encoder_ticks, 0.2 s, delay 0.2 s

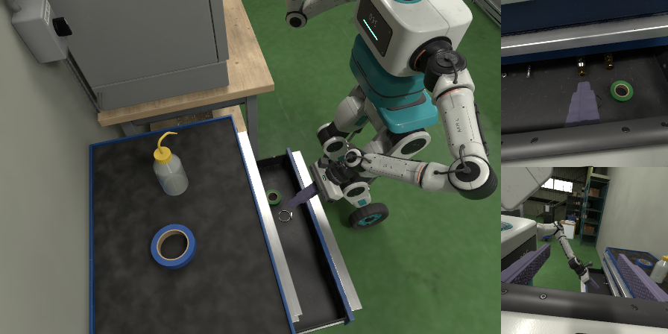R joints 40 27 15 135 -65 85 -4, 296 -91 578, 7 100 -7, 100 -6 1, 128. L joints 76 76 -115 124 6 -47 -87, 482 341 132, 73 2 -69, 3 -100 1, 0. Torso joints 339. Camera 701 825 1186, -10 -53 -84, -97 24 -4
2505,2350,2217,3583,1308,3014,2006,128,2908,2916,735,3456,2115,1516,1062,0,339

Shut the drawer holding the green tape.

2505,2350,2217,3583,1307,3014,2006,128,2790,3050,698,3582,1863,1475,1188,0,339
